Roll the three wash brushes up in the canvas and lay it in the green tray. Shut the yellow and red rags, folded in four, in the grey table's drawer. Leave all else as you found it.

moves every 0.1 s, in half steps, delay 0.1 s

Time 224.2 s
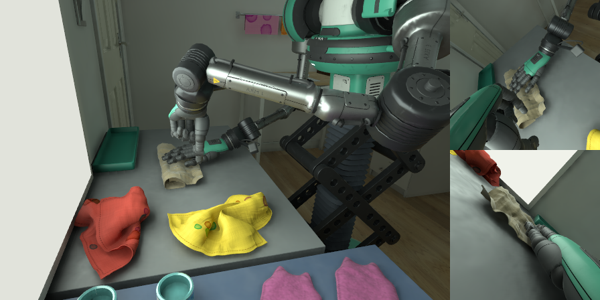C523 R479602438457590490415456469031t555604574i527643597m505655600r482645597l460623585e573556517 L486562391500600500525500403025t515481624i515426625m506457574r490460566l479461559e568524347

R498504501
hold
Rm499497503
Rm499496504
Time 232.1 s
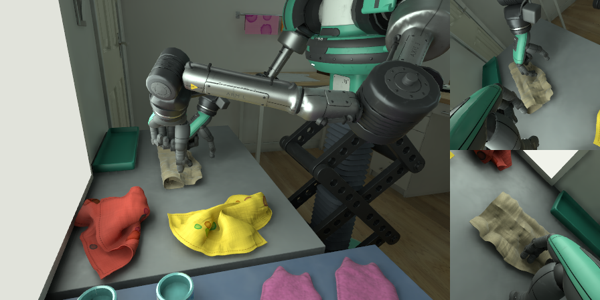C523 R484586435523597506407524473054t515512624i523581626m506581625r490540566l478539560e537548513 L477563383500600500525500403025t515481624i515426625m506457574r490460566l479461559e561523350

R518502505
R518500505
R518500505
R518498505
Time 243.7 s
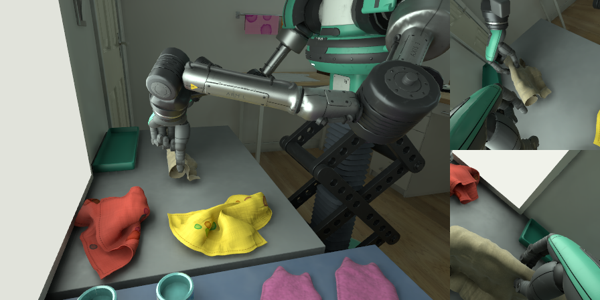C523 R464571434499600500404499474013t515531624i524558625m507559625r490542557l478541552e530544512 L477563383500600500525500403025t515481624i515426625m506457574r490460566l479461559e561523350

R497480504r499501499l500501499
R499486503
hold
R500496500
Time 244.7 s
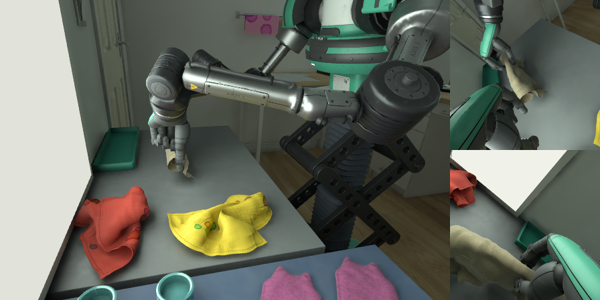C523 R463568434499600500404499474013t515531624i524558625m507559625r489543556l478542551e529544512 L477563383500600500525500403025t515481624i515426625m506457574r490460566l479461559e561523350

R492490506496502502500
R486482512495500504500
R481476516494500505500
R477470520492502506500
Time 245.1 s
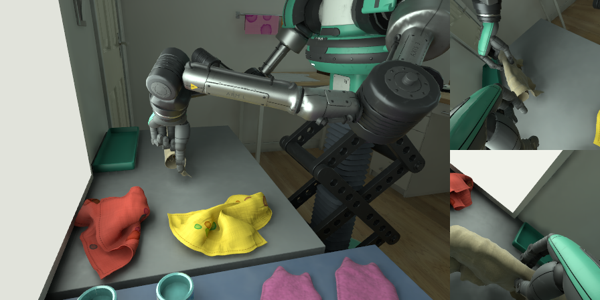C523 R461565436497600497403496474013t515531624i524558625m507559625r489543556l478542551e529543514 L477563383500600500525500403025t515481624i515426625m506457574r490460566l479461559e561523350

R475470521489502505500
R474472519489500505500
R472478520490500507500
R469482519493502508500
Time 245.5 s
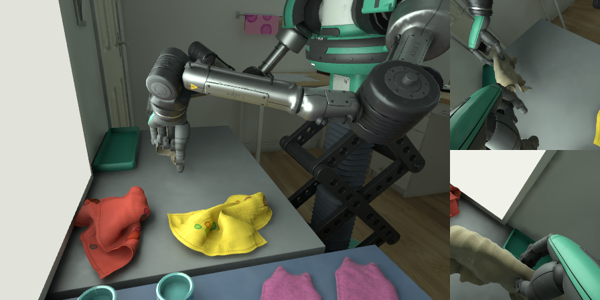C523 R456559440493599490404491475013t515531624i524558625m507559625r489543556l478542551e528542518 L477563383500600500525500403025t515481624i515426625m506457574r490460566l479461559e561523350

R469488522496502506500
R464492522496500506500e491490518
R464494522496500506500
R464496522496500506500
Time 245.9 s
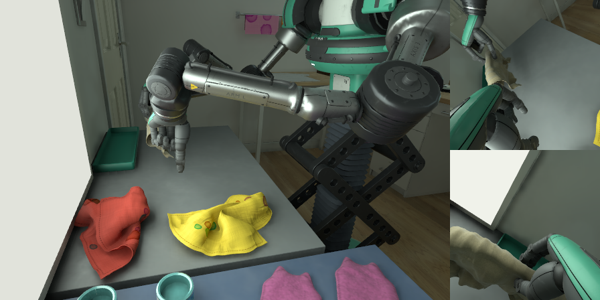C523 R448557444488598487404485476013t515531624i524558625m507559625r489543556l478542551e527541521 L477563383500600500525500403025t515481624i515426625m506457574r490460566l479461559e561523350

R464496522497500508500
R462498523497500508500
R462498523495500507500
R462498523495500507500
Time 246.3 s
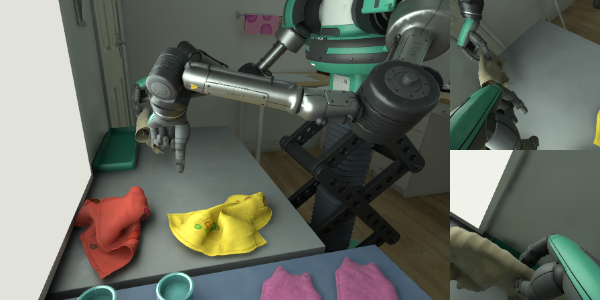C523 R440557449483597485405480477013t515531624i524558625m507559625r489543556l478542551e526540523 L477563383500600500525500403025t515481624i515426625m506457574r490460566l479461559e561523350

R464498522496500506500
R464498522497500508500
R464498522497502508500
R464498522496502506500
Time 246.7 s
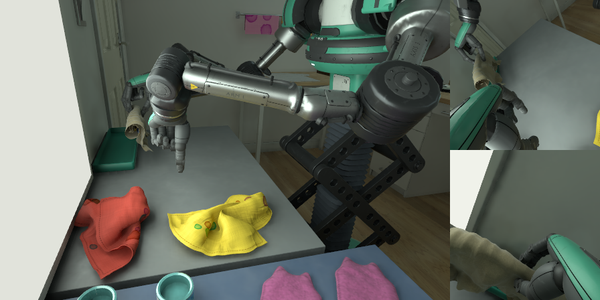C523 R431557454478596482406474478013t515531624i524558625m507559625r489543556l478542551e525538525 L477563383500600500525500403025t515481624i515426625m506457574r490460566l479461559e561523350

R462498523496500506500
R462498518496500506500
R461500517496500506500
R461502512
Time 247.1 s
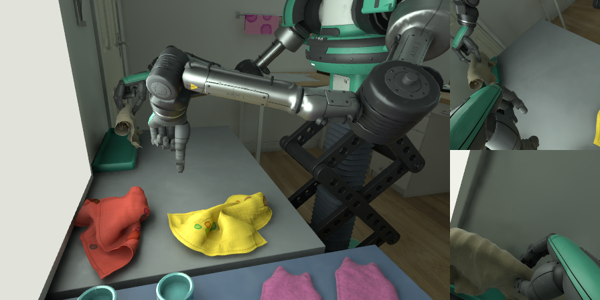C523 R424557457474595480407470479013t515531624i524558625m507559625r489543556l478542551e523537525 L477563383500600500525500403025t515481624i515426625m506457574r490460566l479461559e561523350

R461504510499500503500
R460506504
R463508502
R471504501
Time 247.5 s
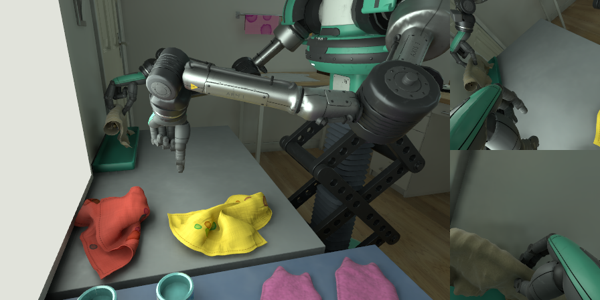C523 R416558459473594479407469479013t515531624i524558625m507559625r489543556l478542551e520534522 L477563383500600500525500403025t515481624i515426625m506457574r490460566l479461559e561523350

R482502500
hold
hold
hold
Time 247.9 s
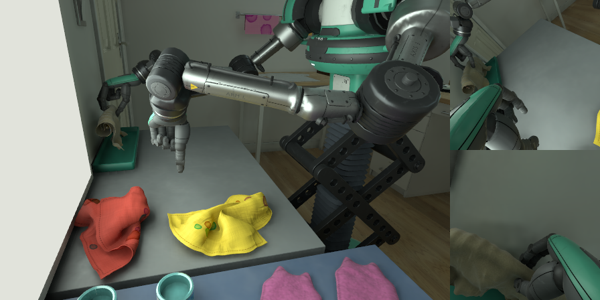C523 R412559459473594479407469479013t515531624i524558625m507559625r489543556l478542551e518533521 L477563383500600500525500403025t515481624i515426625m506457574r490460566l479461559e561523350

hold
hold
hold
hold
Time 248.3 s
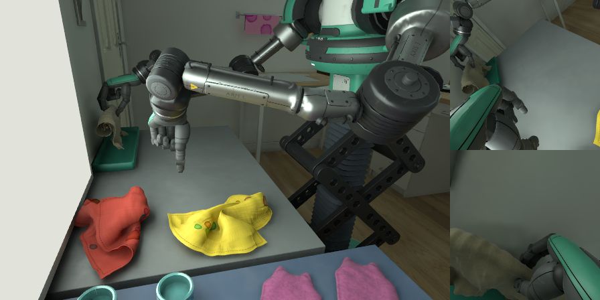C523 R412559459473594479407469479013t515531624i524558625m507559625r489543556l478542551e518533521 L477563383500600500525500403025t515481624i515426625m506457574r490460566l479461559e561523350

hold
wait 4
R498500501
R497502499501502502500
R496502497504502503500
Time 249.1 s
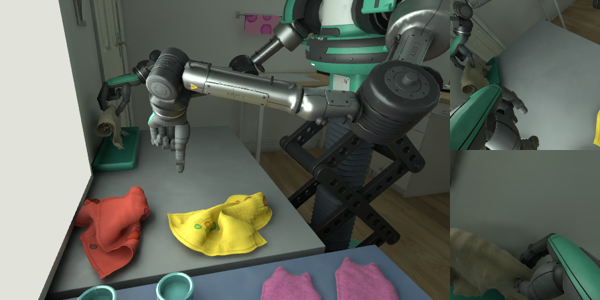C523 R412559459473594479407469479013t515531624i524558625m507559625r489543556l478542551e518533521 L477563383500600500525500403025t515481624i515426625m506457574r490460566l479461559e561523350

R496506497504502505500
R494506496504502505500
R494510496506502504500
R494508496506502504500
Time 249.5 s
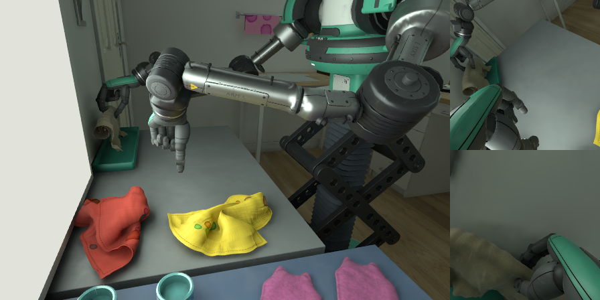C523 R411560459470594483408467479013t515531624i524558625m507559625r489543556l478542551e518533519 L477563383500600500525500403025t515481624i515426625m506457574r490460566l479461559e561523350

R496508500
R498510501501500502500
R498510501
R500512500
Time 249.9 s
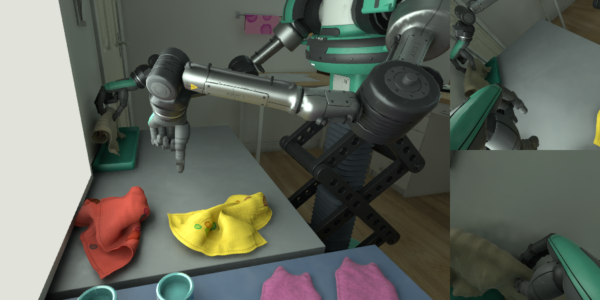C523 R410563459468594485408466479013t515531624i524558625m507559625r489543556l478542551e518534518 L477563383500600500525500403025t515481624i515426625m506457574r490460566l479461559e561523350

R500510500
R502510499
R502510499
R502510499
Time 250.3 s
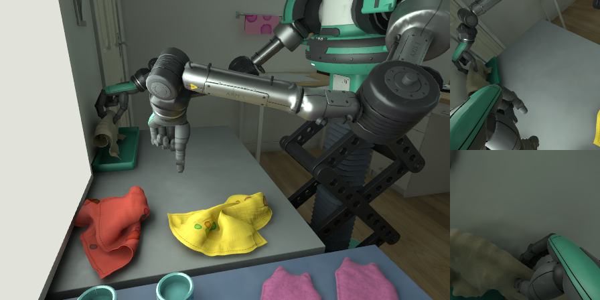C523 R410565458468594485409466479013t515531624i524558625m507559625r489543556l478542551e519534518 L477563383500600500525500403025t515481624i515426625m506457574r490460566l479461559e561523350

R503512501
R503510501
R505508502
R508506503501500497500
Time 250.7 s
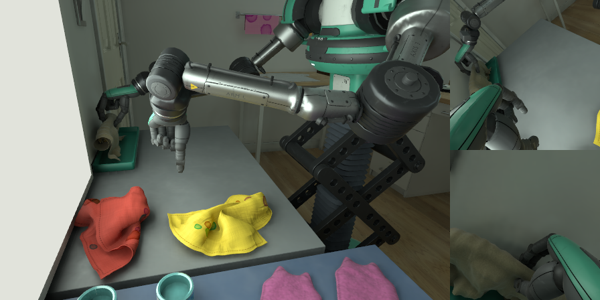C523 R410567459468594485408466479013t515531624i524558625m507559625r489543556l478542551e519535518 L477563383500600500525500403025t515481624i515426625m506457574r490460566l479461559e561523350

R510506502
R510506502501500497500
R510506502500500496500
R509506505500500496500
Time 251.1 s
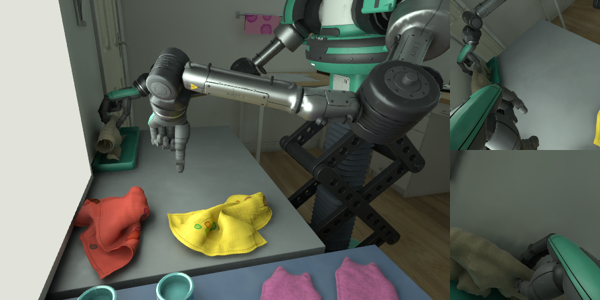C523 R412569459470594486408468479013t515531624i524558625m507559625r489543556l478542551e520535518 L477563383500600500525500403025t515481624i515426625m506457574r490460566l479461559e561523350

R508506503501500497500
R510504502501500497500
R510504502501500497500
R511506504501500497500
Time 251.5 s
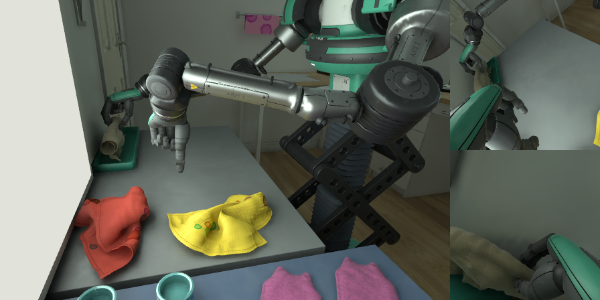C523 R414570459472595486407470479013t515531624i524558625m507559625r489543556l478542551e521536519 L477563383500600500525500403025t515481624i515426625m506457574r490460566l479461559e561523350

R509508505503500496500
R508506503502500495500
R507504501
R510504502502500495500
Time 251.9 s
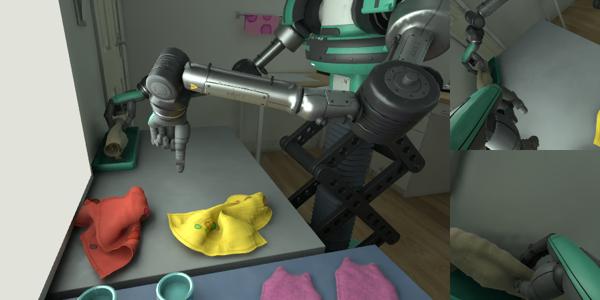C523 R416572460475596487406473478013t515531624i524558625m507559625r489543556l478542551e521536520 L477563383500600500525500403025t515481624i515426625m506457574r490460566l479461559e561523350

R510506502502500495500
R510506502502500495500
R510506502502502495500
R508506503502502495500
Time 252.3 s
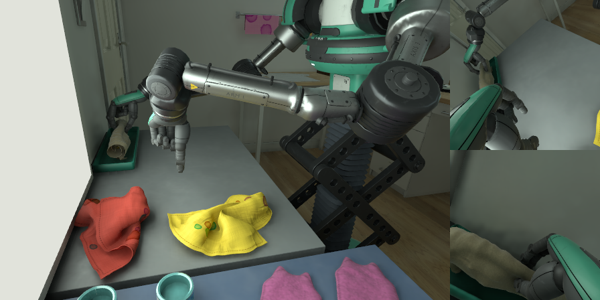C523 R418574461479597489405477478013t515531624i524558625m507559625r489543556l478542551e522537520 L477563383500600500525500403025t515481624i515426625m506457574r490460566l479461559e561523350

R507506501502500495500
R507506501502500495500
R507506501502500495500
R507508501504500494500e495494504
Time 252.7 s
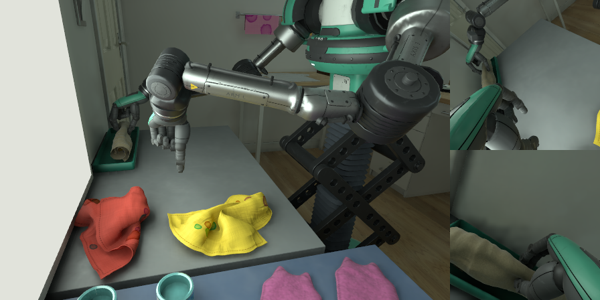C523 R420575461482598490404481478013t515531624i524558625m507559625r489543556l478542551e522537520 L477563383500600500525500403025t515481624i515426625m506457574r490460566l479461559e561523350

R507508501503500492500
R505508502503500492500
R505508502502500490500
R503508501502500490500
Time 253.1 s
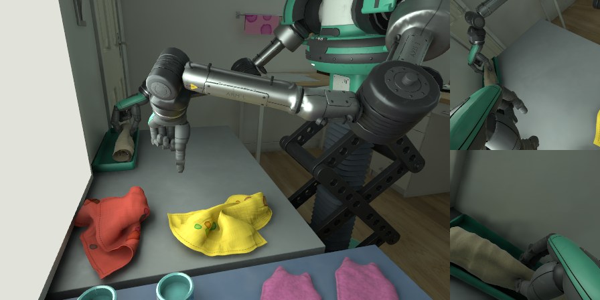C523 R421577461488599492403486478013t515531624i524558625m507559625r489543556l478542551e520535520 L477563383500600500525500403025t515481624i515426625m506457574r490460566l479461559e561523350

R503508501502500490500
R503508501
R503506501501500497500
R503502501501500497500
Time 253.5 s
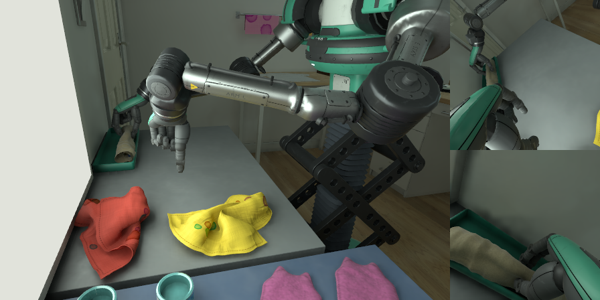C523 R422579462493600493403492478013t515531624i524558625m507559625r489543556l478542551e519535518 L477563383500600500525500403025t515481624i515426625m506457574r490460566l479461559e561523350

hold
hold
hold
hold
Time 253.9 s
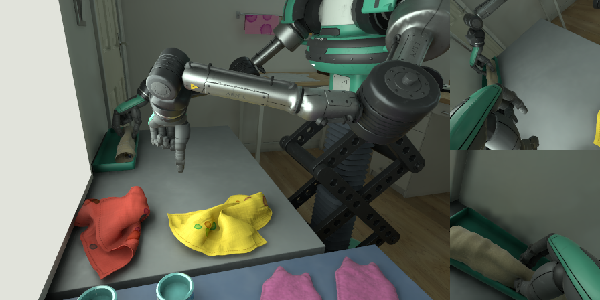C523 R422579462494600493403493478013t515531624i524558625m507559625r489543556l478542551e519534518 L477563383500600500525500403025t515481624i515426625m506457574r490460566l479461559e561523350

R497500499499500498500
R495502498502500495500
R491502500502500490500
R490504498503500488500
R490504498503500488500
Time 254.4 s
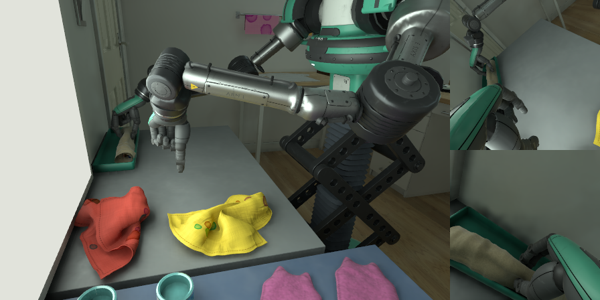C523 R421580461499600494403498478013t515531624i524558625m507559625r489543556l478542551e516532515 L477563383500600500525500403025t515481624i515426625m506457574r490460566l479461559e561523350

R490506498505500487500
R489506496502500486500
R488506497503500488500
R490506498503500488500
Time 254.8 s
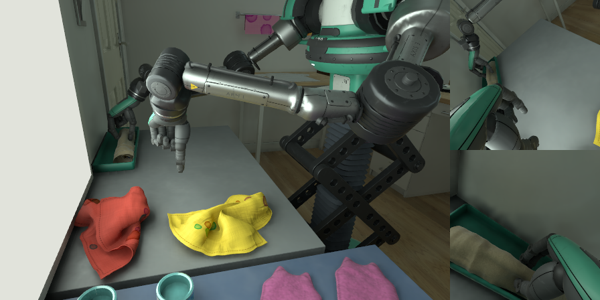C523 R419582461509599496403508478013t515531624i524558625m507559625r489543556l478542551e512527509 L477563383500600500525500403025t515481624i515426625m506457574r490460566l479461559e561523350

R490506498504500489500
R490506498502500490500
R489506496502500490500
R490506498502500490500
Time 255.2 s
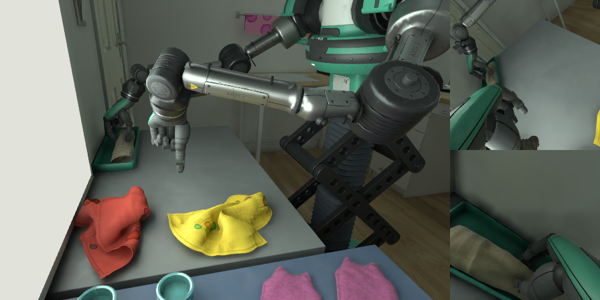C523 R417583461517598498404517478013t515531624i524559625m507559625r489543556l478542551e508520502 L477563383500600500525500403025t515481624i515426625m506457574r490460566l479461559e561523350

R494504496503500492500
R496502500
R497502499501500497500
hold
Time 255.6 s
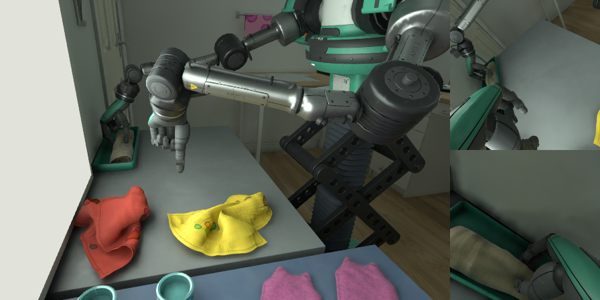C523 R416584460523597500405522478013t515531624i524559625m507559625r489543556l478542551e505513496 L477563383500600500525500403025t515481624i515426625m506457574r490460566l479461559e561523350

hold
hold
hold
hold
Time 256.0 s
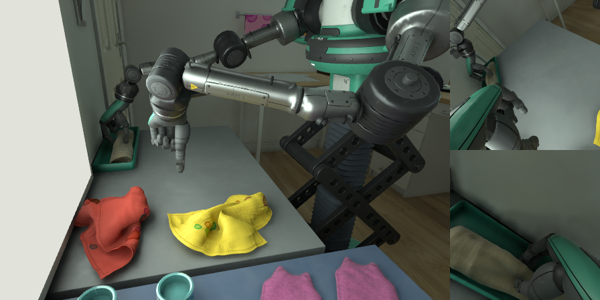C523 R416584460523597500405522478013t515531624i524559625m507559625r489543556l478542551e505513495 L477563383500600500525500403025t515481624i515426625m506457574r490460566l479461559e561523350

R498498501499500503500t500509498i499496499m499496499r500500501l500500501
R497498499498500505500t500505499i499500500m499499500r500500503l501498503
R498500501499500507500t500499500i500505500m500505500r501496506l501498506
R498500501499500507500i500504500m500504500r501496507
